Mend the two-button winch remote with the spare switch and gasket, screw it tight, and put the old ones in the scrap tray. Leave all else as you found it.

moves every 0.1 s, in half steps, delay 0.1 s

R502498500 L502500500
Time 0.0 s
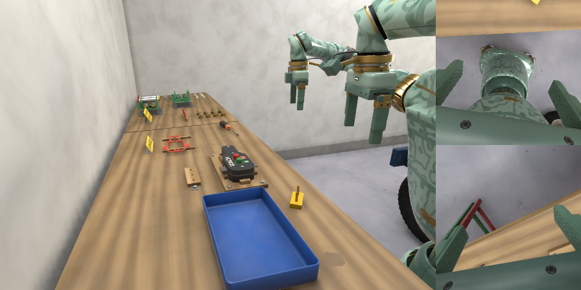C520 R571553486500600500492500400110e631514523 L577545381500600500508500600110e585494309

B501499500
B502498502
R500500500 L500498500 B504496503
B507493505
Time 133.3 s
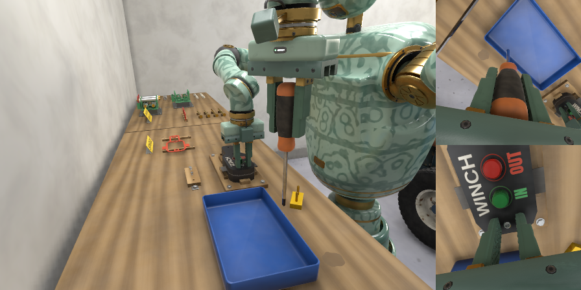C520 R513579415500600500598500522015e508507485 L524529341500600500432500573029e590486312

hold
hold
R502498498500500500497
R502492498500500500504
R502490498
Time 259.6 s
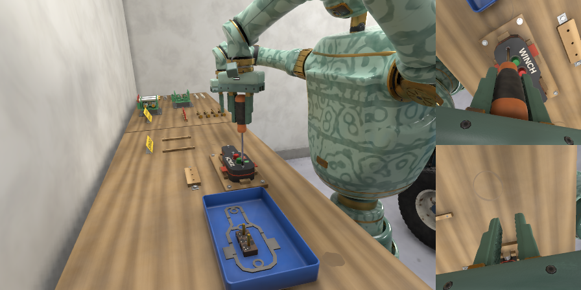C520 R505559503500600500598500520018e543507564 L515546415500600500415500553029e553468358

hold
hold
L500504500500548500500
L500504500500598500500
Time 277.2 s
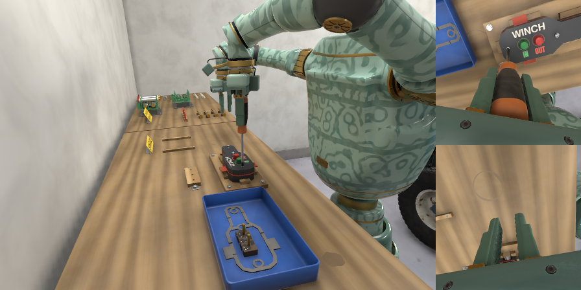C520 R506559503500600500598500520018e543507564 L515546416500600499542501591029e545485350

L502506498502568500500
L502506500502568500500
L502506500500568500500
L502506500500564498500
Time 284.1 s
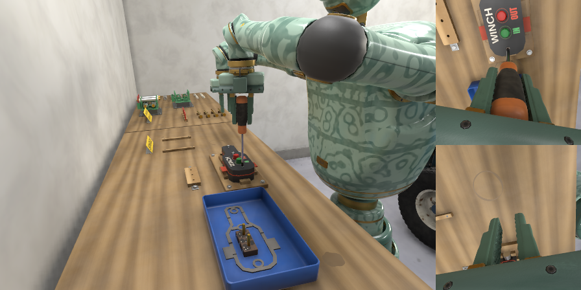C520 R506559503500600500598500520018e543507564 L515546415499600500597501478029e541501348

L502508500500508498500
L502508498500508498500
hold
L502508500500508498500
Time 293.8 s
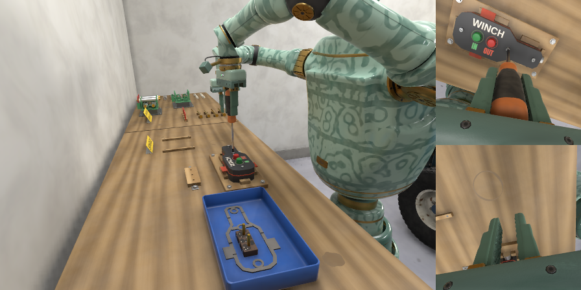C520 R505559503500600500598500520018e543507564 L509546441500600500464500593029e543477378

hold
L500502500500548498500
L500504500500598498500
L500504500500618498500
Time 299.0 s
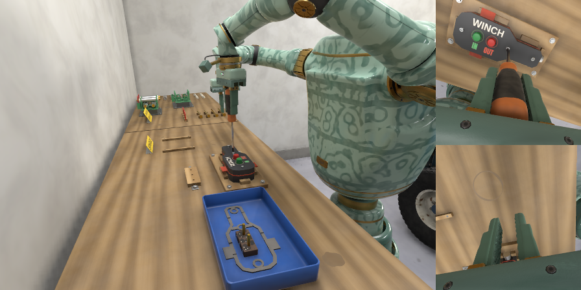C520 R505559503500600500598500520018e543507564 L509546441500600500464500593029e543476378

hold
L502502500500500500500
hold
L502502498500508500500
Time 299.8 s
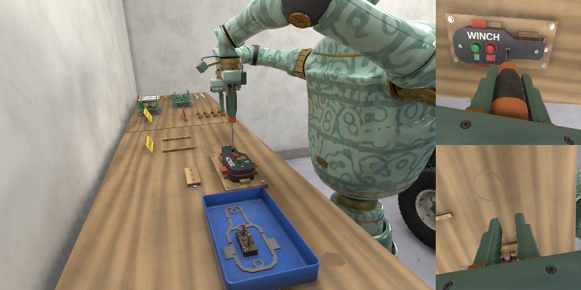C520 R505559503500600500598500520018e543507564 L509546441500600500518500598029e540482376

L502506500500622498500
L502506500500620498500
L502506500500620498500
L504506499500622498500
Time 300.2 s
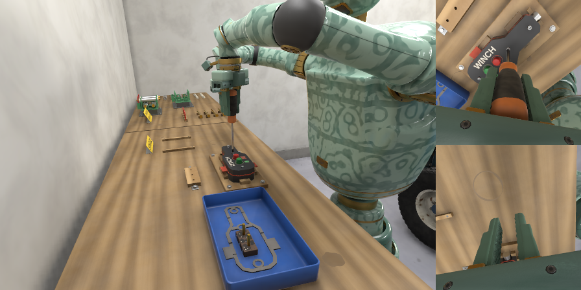C520 R505559503500600500598500520018e543507564 L510546441500600499587501550029e536493374

L504508499500622498500
L504508499500622498500
L502508498501622496500
L502508498501622496500e489564504
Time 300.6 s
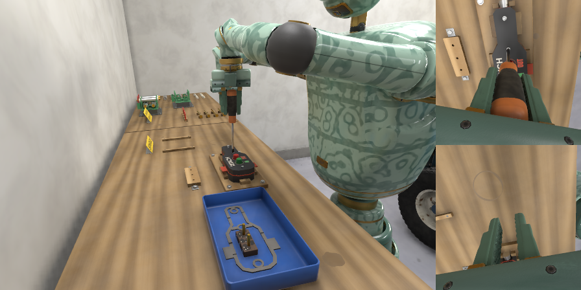C520 R505559503500600500598500520018e543507564 L510545441499600500593501465029e534502373

L504508499501622496500e490564508
L504508499500620498500
L503508496500620498500e497538504
L503508496501622496500e500520498
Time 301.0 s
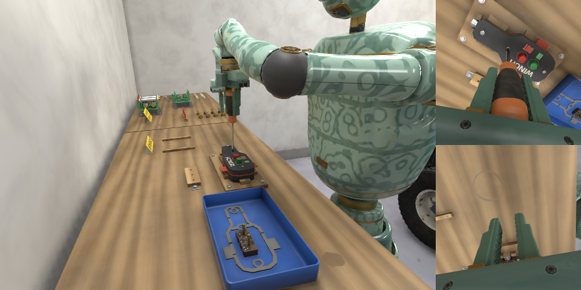C520 R505559503500600500598500520018e543507564 L510545441499600500533500406029e532512375

L501508496501622496500e500512498
L501508496499622496500e500508498
L500508498498622498500e501504496
L500508498498622498500e500506500
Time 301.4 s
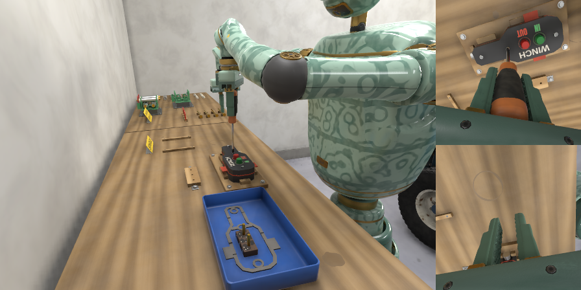C520 R506559503500600500598500520018e543507564 L510545441499600500448500414029e532513374

L500508498498620498500e500506500
L500508498498612498500e499514504
L500502498498564498500e499510504
L500496498498508498500
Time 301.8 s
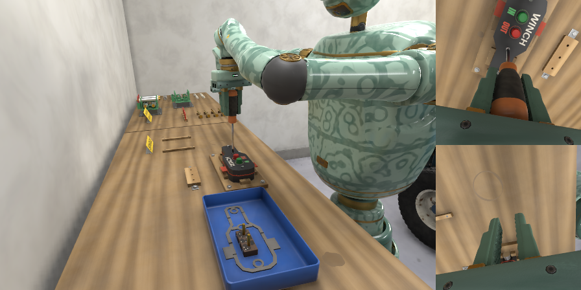C520 R505559503500600500598500520018e543507564 L510545440499600500405499469029e532514375

L502494498500448498500
L504494499500406500500
L504496499498386502500
L502496500500384502500
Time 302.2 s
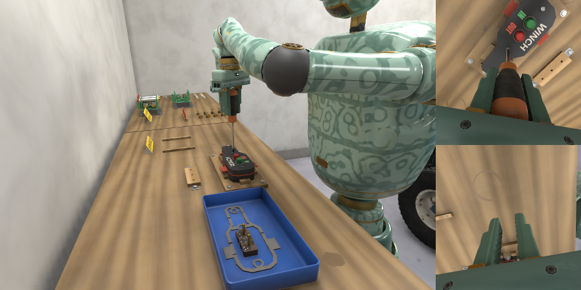C520 R505559503500600500598500520018e543507564 L510545440500600500437500422029e533506373

L502496500500382500500
L502496500500382500500e509458498
L502498502500384502500
L502498502500384502500
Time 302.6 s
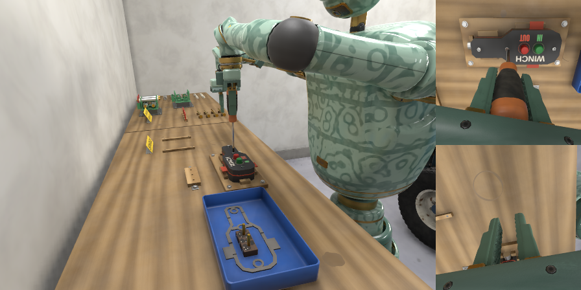C520 R505559503500600500598500520018e543507564 L510545441500600500518500402029e535496373

L500496502500384502500
L500496502500382500500
L500498502500382500500
L500498502500384502500
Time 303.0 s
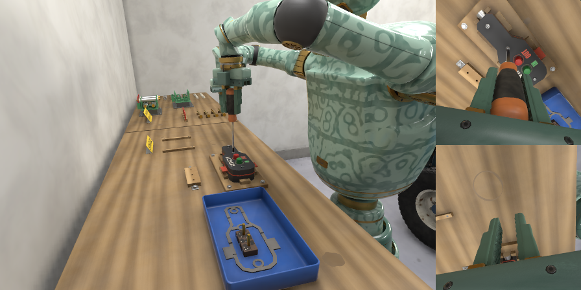C520 R505559503500600500598500520018e543507564 L510545441500600500587500450029e538486374

L500498500500384502500e525446517
L500496500502384500500
L500496500502382500500e518466514
L498498500500382500500e507488507
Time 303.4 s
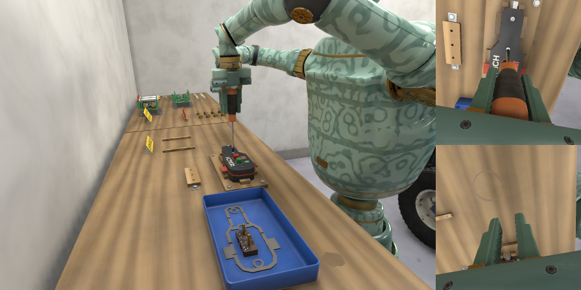C520 R505559503500600500598500520018e543507564 L510545441500600500594500533029e543476378

L498498498500384500500e500500502
L500498498500384500500e498502500
L500498498500382500500e498502500
L500500498500382500500e500500500
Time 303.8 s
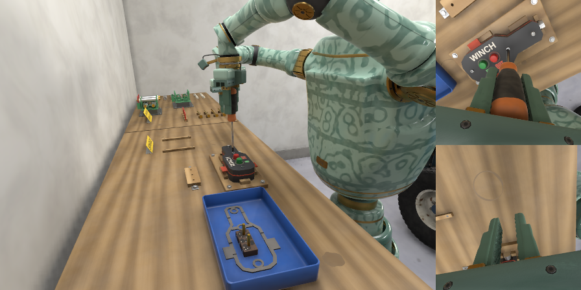C520 R505559503500600500598500520018e543507564 L509545441500600500536500593029e543476378

L500500498500384500500e500500500
L500498498500392500500e504494501
L502500498500430500500
L502502500
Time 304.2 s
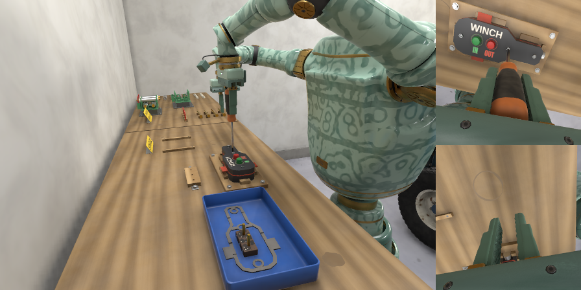C520 R505559503500600500598500520018e543507564 L509545441500600500466500594029e544475378

L502506500500496502500
L500510500
L500506500500500500500
hold
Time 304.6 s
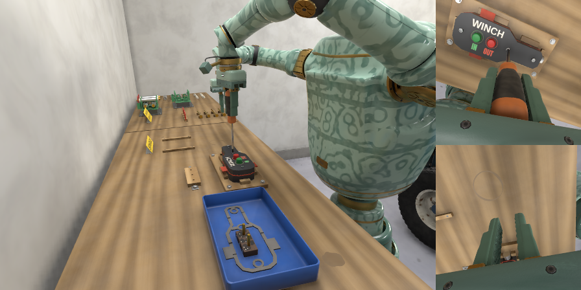C520 R506559503500600500598500520018e543507564 L509546441500600500464500593029e544476378

hold
L502504500500548500500
L502504500500596500500
L500506500500618498500
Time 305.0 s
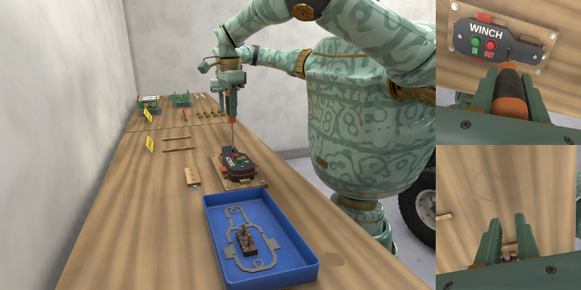C520 R506559503500600500598500520018e543507564 L510546441499600500496500600029e542479377

L500506500500622498500
L502506500500622498500
L504506501500620498500
L504506501500620498500
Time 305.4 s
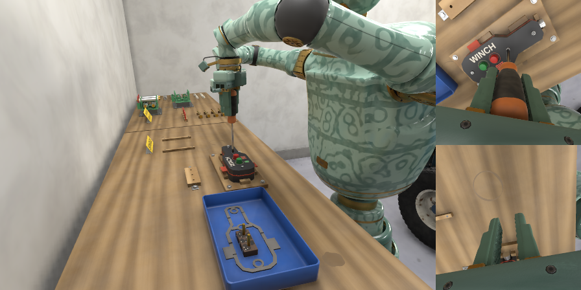C520 R505559503500600500598500520018e543507564 L510546441500600500574501567029e537490374

L504508501500622498500
L504508499500622498500
L504508499500622498500
L502508498501622496500
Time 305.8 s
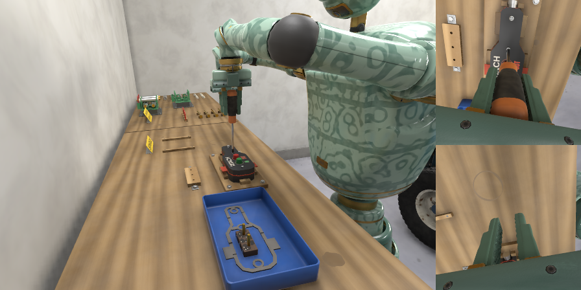C520 R505559503500600500598500520018e543507564 L510546441499600499599501486029e534500373

L502508498501622496500e489564504
L505508497501622496500e491566504
L505510497500622498500
L503510496501620496500e497540505
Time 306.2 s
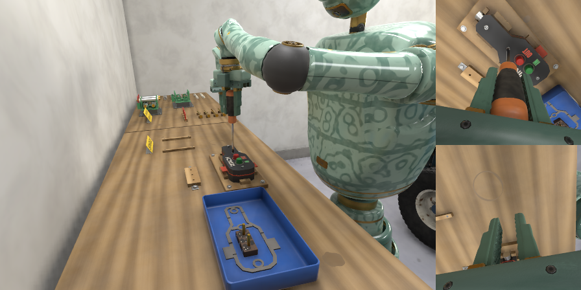C520 R505559503500600500598500520018e543507564 L510545441499600500552500415029e532511374

L503510496501620496500e500522500
L503510496501622496500e501510496
L501510496499622496500e500510498
L500510498498622498500e497508504
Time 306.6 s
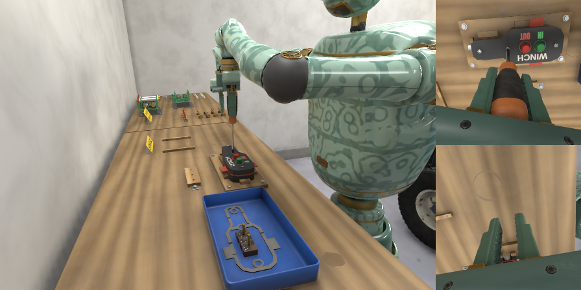C520 R506559503500600500598500520018e543507564 L510545440499600501468500405029e532513374

L500510498498622498500e500504500
L500510498498622498500e500502500
L498508498498612498500e500508502
L500502498498564498500e500502502
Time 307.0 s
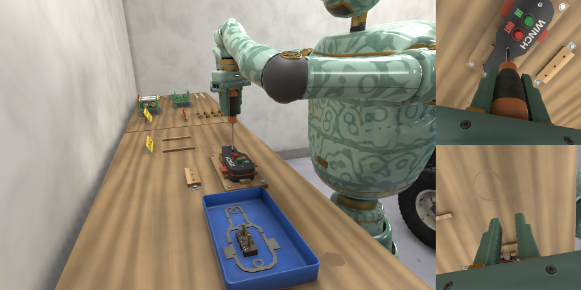C520 R506559503500600500598500520018e543507564 L510545440499600501408499462029e532513374

L500496498498508498500
L502494498498448500500
L504494499498406500500
L504496499500386500500
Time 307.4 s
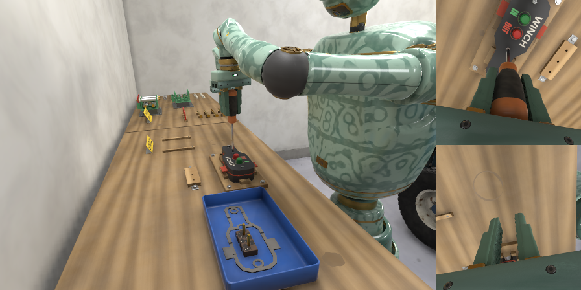C520 R505559503500600500598500520018e543507564 L510545440500600500422500438029e533508373

L502496500500382502500e505462495
L502498500500382502500
L502498502500384500500
L502496502500384500500
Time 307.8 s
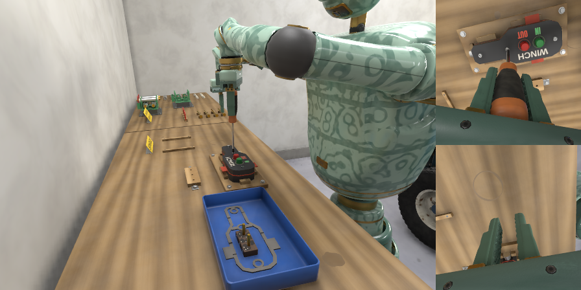C520 R505559503500600500598500520018e543507564 L510545441500600500496500400029e534499372

L502496502500382502500
L502496502500382502500
L500498502500384500500
L500498502500384500500
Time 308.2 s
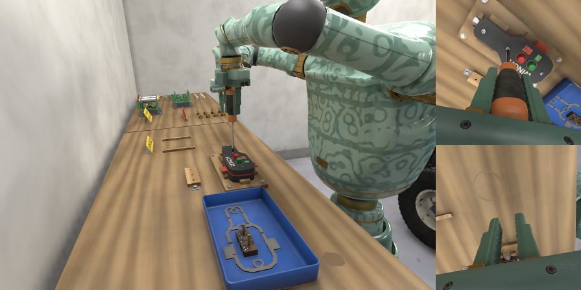C520 R505559503500600500598500520018e543507564 L510545441500600500574500432029e538488374

L500498502500384500500
L500496502500382500500
L500496500500382500500
L498498500500384502500e519464516
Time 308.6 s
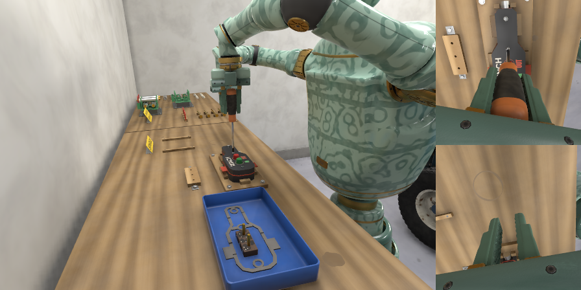C520 R505559503500600500598500520018e543507564 L510545441500600500599500512029e542479377

L498498500500384502500e509484508
L500498500500384500500e502496502
L500498498500382500500e500500500
L498498498500382500500e500500500
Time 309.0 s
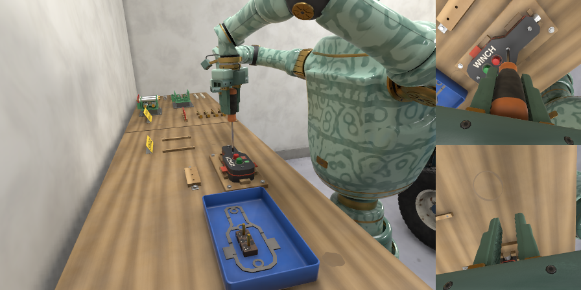C520 R505559503500600500598500520018e543507564 L509545441500600500555500583029e543476378

L500500498500384500500e500500498
L500498498500384500500e498502498
L500500498500390500500e501500496
L500500498500430500500e497506495
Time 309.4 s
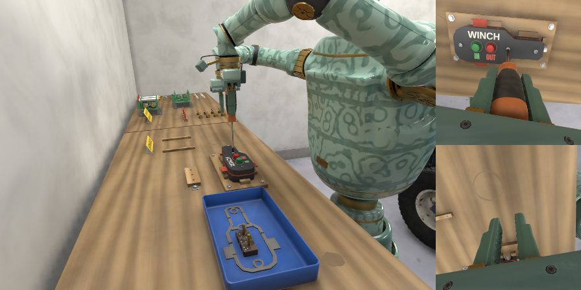C520 R505559503500600500598500520018e543507564 L509545441500600500475500597029e543476378

L502502498500474502500e493512493
L502506498
L500510500500500500500
hold
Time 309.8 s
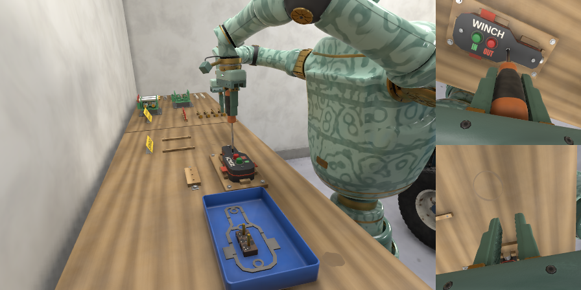C520 R505559503500600500598500520018e543507564 L509546441500600500464500593029e542478377

L500504500
hold
hold
L502504500500548500500
L502506502500596500500
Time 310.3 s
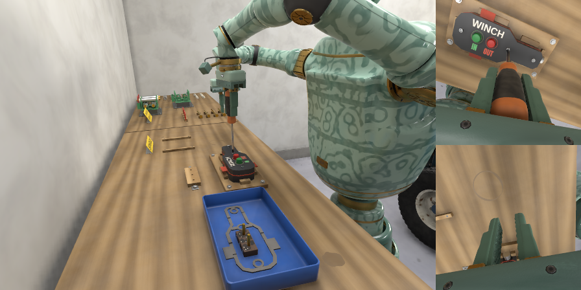C520 R506559503500600500598500520018e543507564 L509546441500600500476500597029e541480376

L502506500500618498500
L502506500500622498500
L502506500500622498500
L502506500500620498500
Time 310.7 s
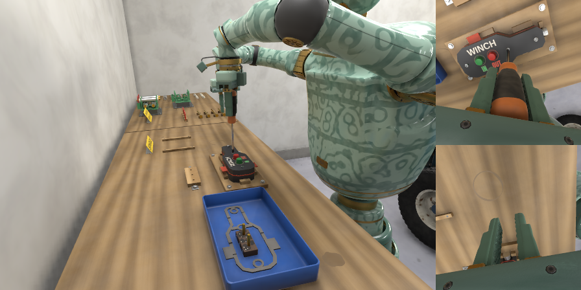C520 R505559503500600500598500520018e543507564 L510546441500600500558500581029e537490374

L502506500500620498500
L504508499500622498500
L504508499500622498500
L504508499500622498500
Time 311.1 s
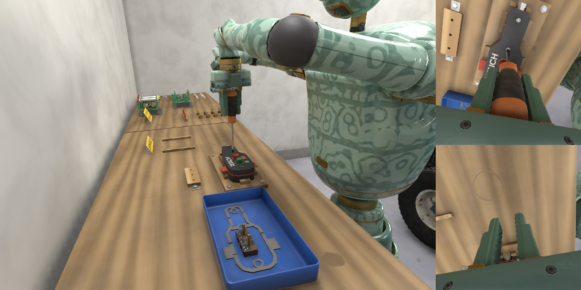C520 R505559503500600500598500520018e543507564 L510546441499600500600501508029e534500373

L504508499500622498500e489562506
L504508499500622498500
L504508499500622498500
L505510497501622496500
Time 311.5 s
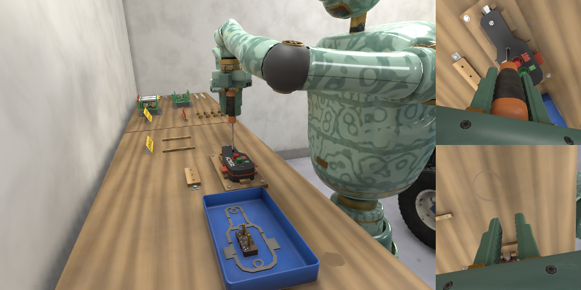C520 R505559503500600500598500520018e543507564 L510546441499600500570501428029e532510374

L503510496501620496500e500528502
L503510496501620496500e500510498
L503510496498622498500e501502496
L503510496498622498500e498504500
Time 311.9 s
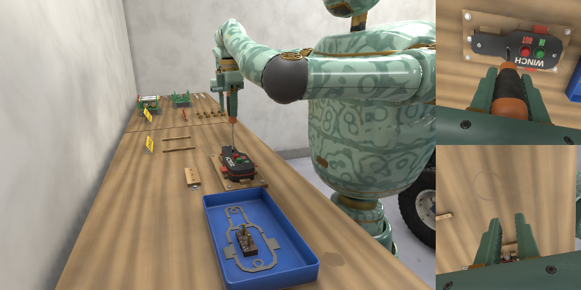C520 R506559503500600500598500520018e543507564 L510546440498600501490501401029e532513374

L501510496497622495500e500506502
L499510496496622497500e500504502
L498510498498622498500e500506502
L498508498498612498500e500506502
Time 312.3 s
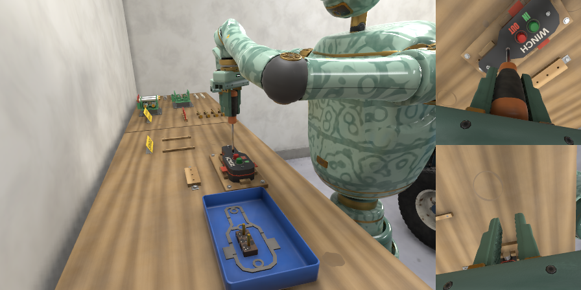C520 R506559503500600500598500520018e543507564 L510546440499600501417500444029e532514374

L500502498498566498500e500498502
L502496498498506500500
L502494498498448500500
L504494499498406500500
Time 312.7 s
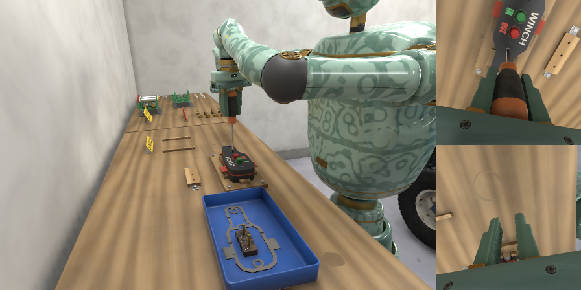C520 R505559503500600500598500520018e543507564 L510545440500600501411500454029e533511374

L504496499498386500500
L502496500498382502500e507458495
L502498502500384502500
L504498503500384502500
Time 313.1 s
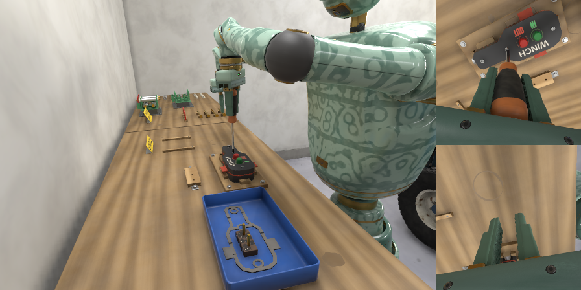C520 R505559503500600500598500520018e543507564 L510545440500600500475500403029e534501372

L502496502500382500500
L502496502500382500500
L502498502500384502500
L502498502500384502500
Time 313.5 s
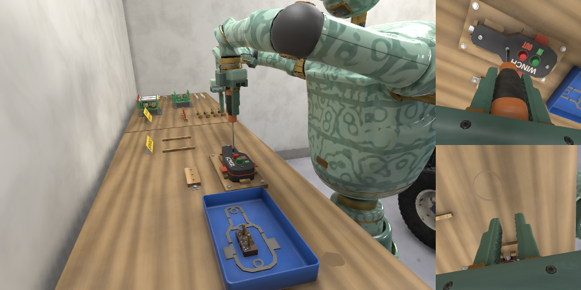C520 R505559503500600500598500520018e543507564 L510545441500600500558500418029e537490373

L500496502500384500500
L498496502500382500500
L500498502500382500500
L500498502500384502500
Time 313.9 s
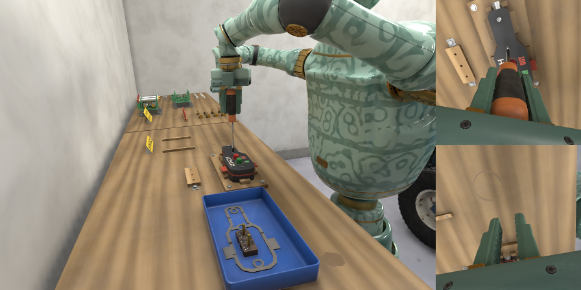C520 R505559503500600500598500520018e543507564 L510545441500600500600500491029e541481376

L498498500500384502500e518468514
L498496500500382502500e511482506
L498498498500382500500e500500500
L498498498500384500500e500500498
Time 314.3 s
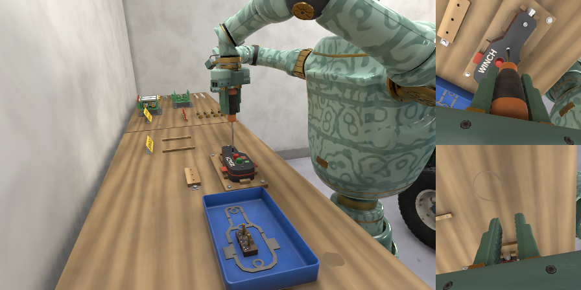C520 R505559503500600500598500520018e543507564 L509545441500600499572500570029e543476378

L500500498502384500500e498502498
L500498498500382500500e500500498
L500498498500382500500e500500498
L500498498500390502500e498502498
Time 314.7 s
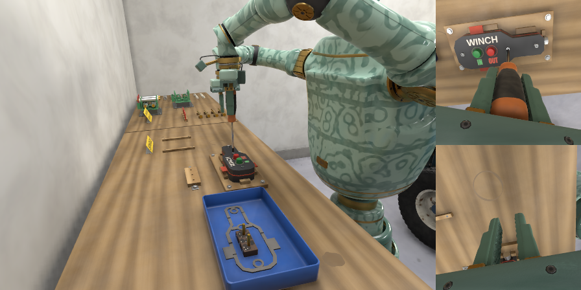C520 R505559503500600500598500520018e543507564 L509545441500600500494500600029e543476378

L502500498500432502500
L502504498500474500500
L500508500
L500510500
